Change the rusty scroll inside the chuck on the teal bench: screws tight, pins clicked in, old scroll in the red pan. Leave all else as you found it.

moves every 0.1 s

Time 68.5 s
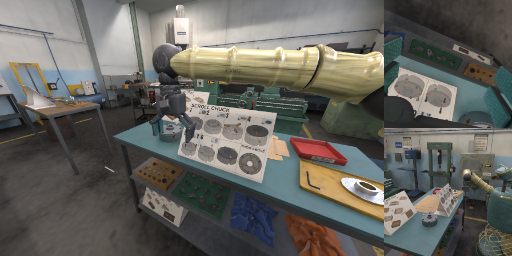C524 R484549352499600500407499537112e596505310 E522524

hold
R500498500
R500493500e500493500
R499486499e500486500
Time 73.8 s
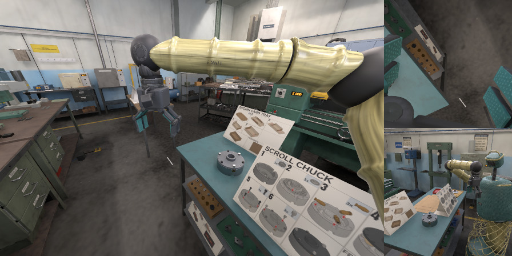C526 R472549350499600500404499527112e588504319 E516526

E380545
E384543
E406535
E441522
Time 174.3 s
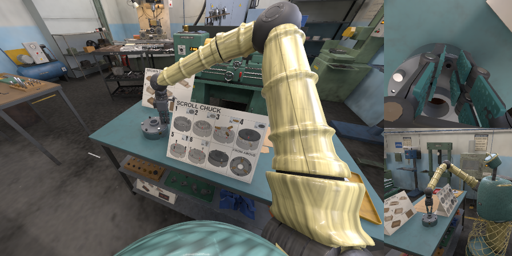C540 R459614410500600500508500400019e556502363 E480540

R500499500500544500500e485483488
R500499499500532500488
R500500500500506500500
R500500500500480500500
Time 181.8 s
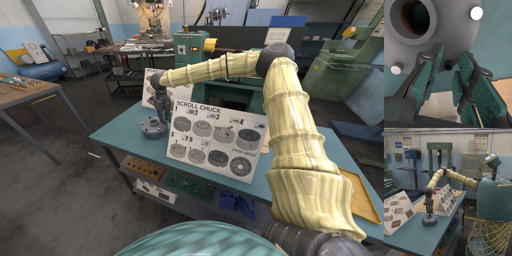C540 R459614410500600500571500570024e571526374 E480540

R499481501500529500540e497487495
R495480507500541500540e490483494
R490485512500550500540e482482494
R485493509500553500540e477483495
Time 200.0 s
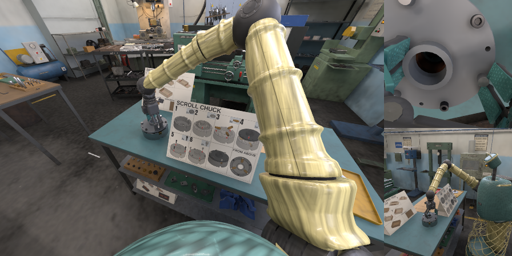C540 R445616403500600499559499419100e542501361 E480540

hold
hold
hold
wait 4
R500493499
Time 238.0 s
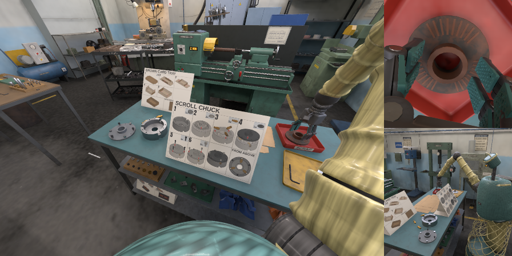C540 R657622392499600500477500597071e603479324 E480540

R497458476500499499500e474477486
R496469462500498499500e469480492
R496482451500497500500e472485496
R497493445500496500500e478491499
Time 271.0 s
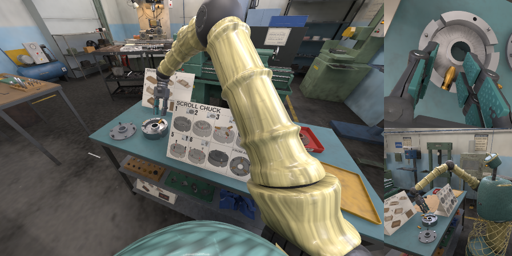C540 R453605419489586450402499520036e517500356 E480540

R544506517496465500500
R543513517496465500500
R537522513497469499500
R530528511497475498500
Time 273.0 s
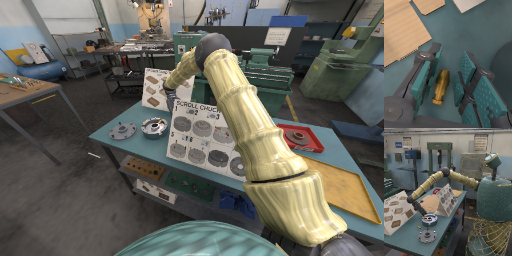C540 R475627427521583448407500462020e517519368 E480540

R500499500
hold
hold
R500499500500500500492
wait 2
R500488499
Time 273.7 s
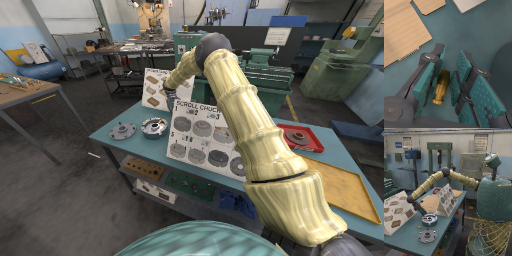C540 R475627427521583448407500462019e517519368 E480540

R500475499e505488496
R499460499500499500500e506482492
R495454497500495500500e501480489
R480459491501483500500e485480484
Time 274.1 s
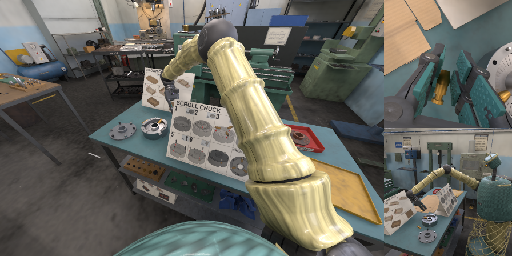C540 R473610426523583450410499457019e518511364 E480540

R466473483501470500500
R455486478502461500500
R453494477502459501500
R454497478502459502500
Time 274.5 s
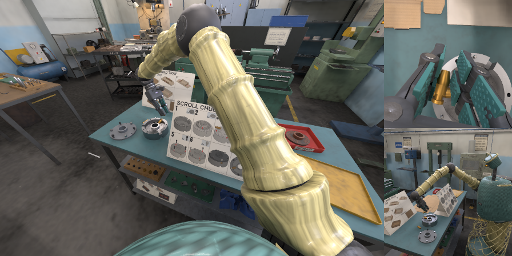C540 R455604418545585472447500415019e505505355 E480540

R454499478501459503500
R453504478501459503500
R456510479501462503500e480492483
R469516485500473502500
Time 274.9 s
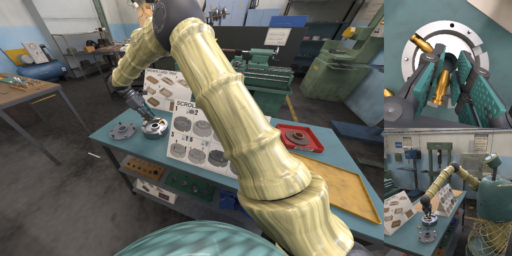C540 R436607409550586501502500400019e493501345 E480540

R484519492500485502500
R494514497500494501500
hold
hold
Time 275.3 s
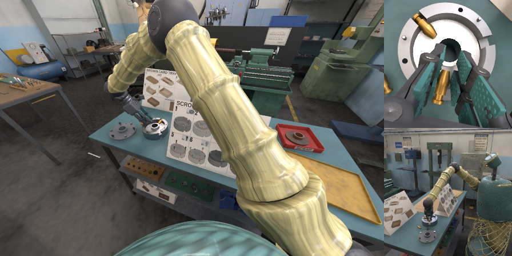C540 R433612407549587506511500401019e490502344 E480540

hold
hold
R500500500
R500500500
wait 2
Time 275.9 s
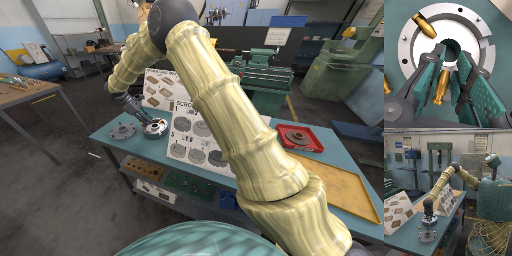C540 R433612407549587506510500401019e490502344 E480540

R500506500
R500512500
R500513500
R500510500
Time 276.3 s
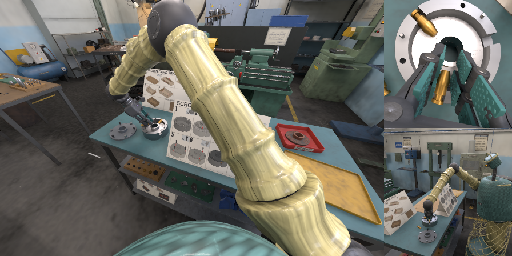C540 R433616407549587505510500401019e489504345 E480540

R500508499
R500508500
R500505500
hold
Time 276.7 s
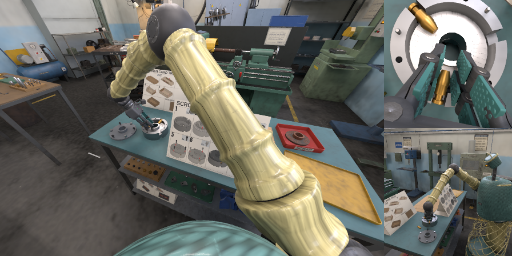C540 R433619407549587505510500401019e489506346 E480540

hold
hold
hold
R499499500
hold
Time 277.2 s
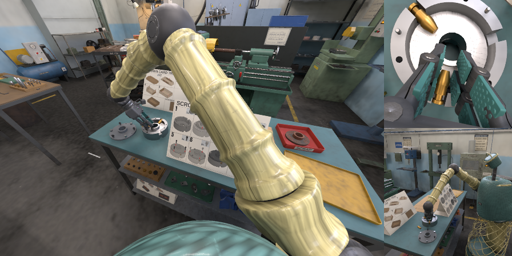C540 R433619407549587505510500401019e489506346 E480540

hold
R500500500
hold
R500500500500500499510
R500500500500500499509
hold
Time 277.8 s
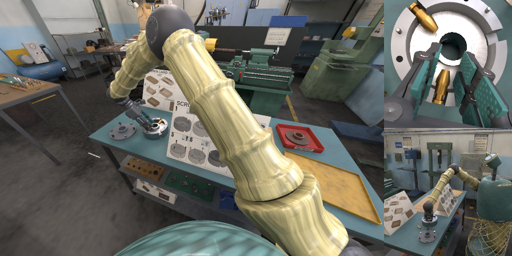C540 R433619408550586505510500401028e488506346 E480540

hold
hold
hold
R500489499
R500477500
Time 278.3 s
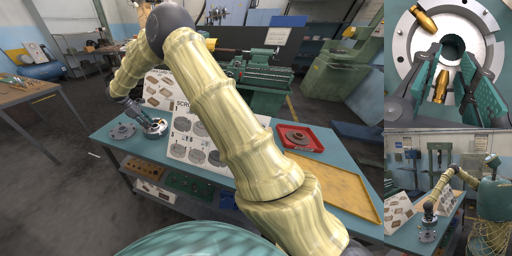C540 R433616407550586506511500401028e488505345 E480540

R498465504501497500500e509486494
R496463510500492500508
R490475526500480498500
R483492540501470497500
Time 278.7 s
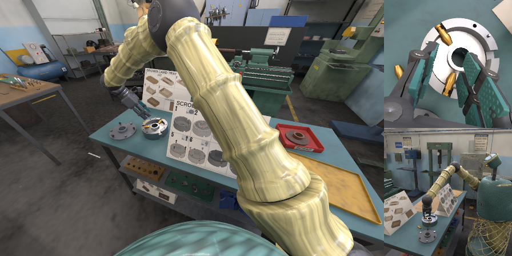C540 R430604415549586516531500405036e490501344 E480540

R479508545501465497500
R480515545502465497500
R484524539502469498500
R486529533502474499500e499520514
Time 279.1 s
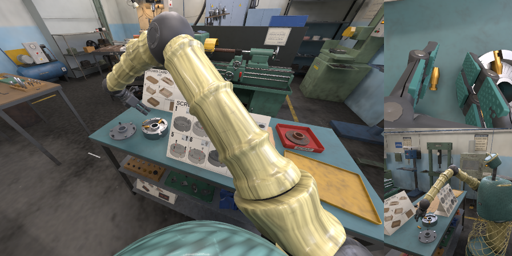C540 R422611433539584538571499429036e488509348 E480540

R491531521502483499500e499518511
R496527509502492500500e497513506
R498515501
R499505499
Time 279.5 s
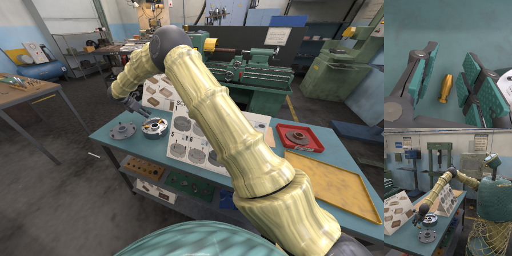C540 R420619437535583544578500437036e487515351 E480540

R500501500500499500500
hold
hold
R504504495500502500494
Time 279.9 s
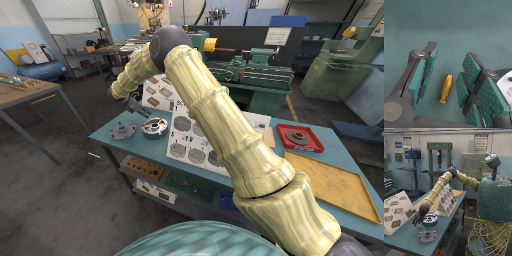C540 R421620437535583544578500438036e487515351 E480540

R508508491500504500500
R506512493
R502514498
R499513499
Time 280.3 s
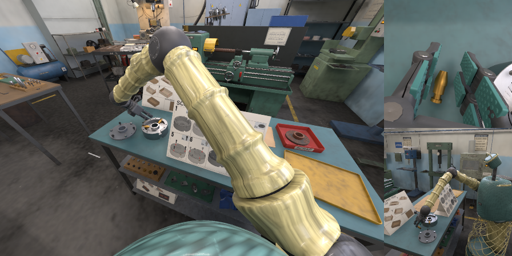C540 R423625435537583543576500435030e486515351 E480540

R499509500
R500504500
hold
hold
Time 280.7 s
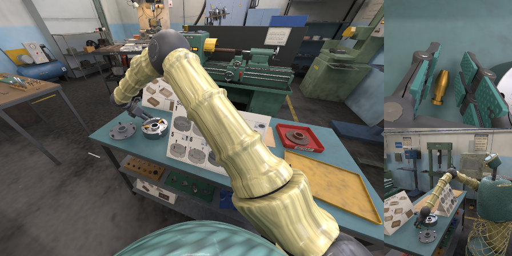C540 R423627435537583543576500435030e485516351 E480540

R500500500500500500482
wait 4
R500499499500500500492
hold
hold
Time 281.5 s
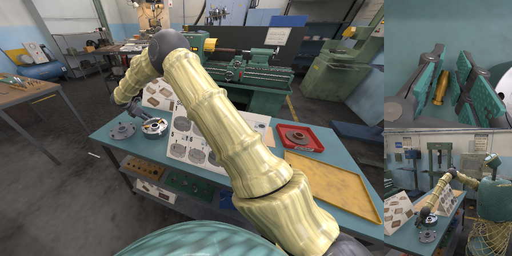C540 R423627435537583543576500435019e486516351 E480540

hold
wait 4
R500487500
R500473500
R500458499e511479494
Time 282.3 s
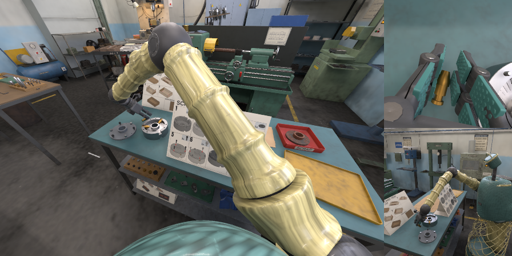C540 R423619435536583543576500435019e487513350 E480540

R502453496500497501500e517473493
R511459486499483501500e533456488
R520471473498469501500e551446486
R526482465498461501500e564448488
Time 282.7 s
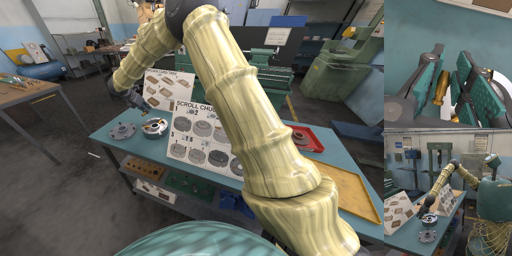C540 R428604427521583551592500462019e500496345 E480540

R527493462497458501500e570459493
R526501461496457500500e573471498
R526502461496457500500e576481503
R526505461496458500500e576493509
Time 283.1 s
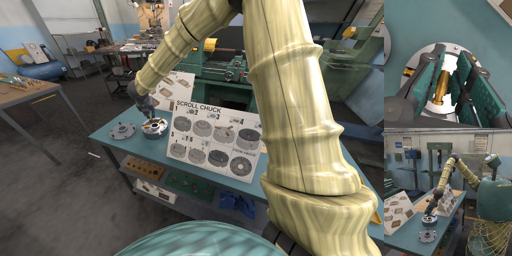C540 R440604411488585551597500524019e530482343 E480540

R525511464497461500500e572504514
R519519474497471500500e550511515
R511522485498483500500e525512513
R504516493499492499500
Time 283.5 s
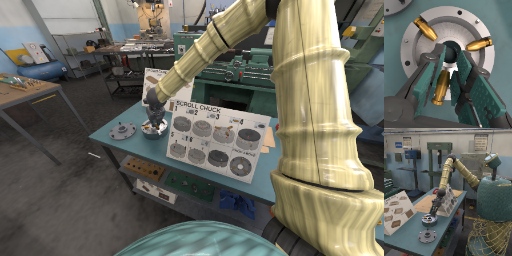C540 R447611401471586541582500558019e551484348 E480540

hold
hold
hold
hold
hold
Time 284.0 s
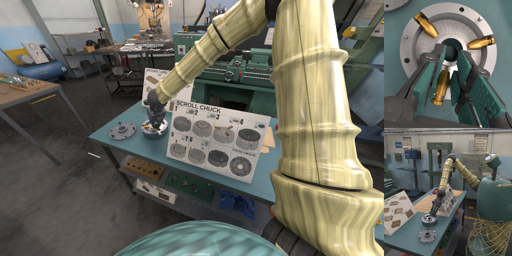C540 R447612401471587541581500558019e551485349 E480540

hold
R500500500
hold
R499500500
hold
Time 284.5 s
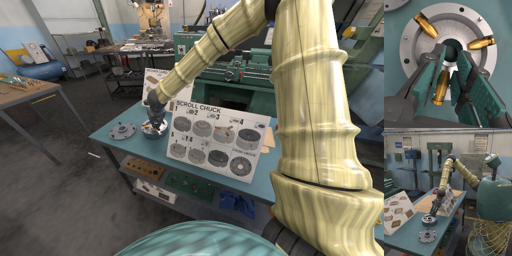C540 R447612401471587541581500558019e551485349 E480540

hold
R500506501500499500500
R500512503
R500513502500499501500
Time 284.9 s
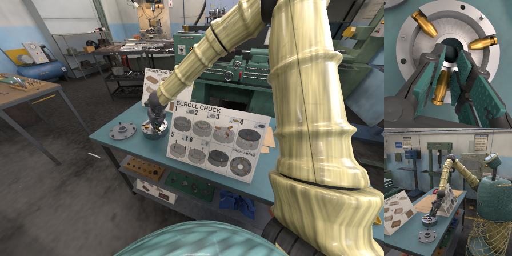C540 R447615402470587540581500559019e550486350 E480540

R500511500
R500509499
R500508499
hold
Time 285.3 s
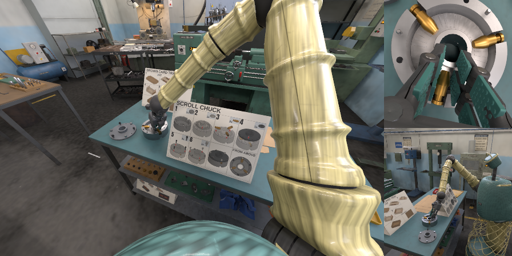C540 R447619402470586540580501559019e548487351 E480540

R500501500
hold
hold
R500500500500500500510
R500500499500500500509
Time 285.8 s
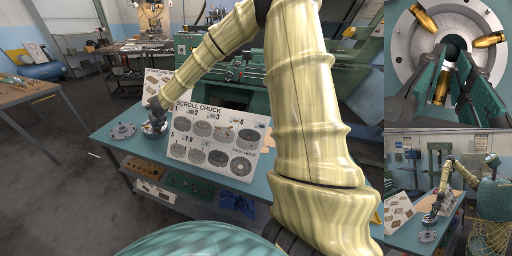C540 R447619402470586540580501559019e548488351 E480540

hold
hold
hold
hold
R500499500500500500484
